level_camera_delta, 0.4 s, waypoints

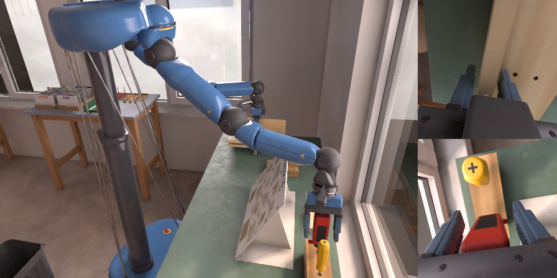R 292 682 678, -8 94 -33, -97 0 25, 72. L 223 720 1532, 2 100 7, -24 7 -97, 36. Base. Camera 1648, -3 46 89, 100 6 0

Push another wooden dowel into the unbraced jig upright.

R502428505500501500500 L499451496499500502500 B500500500
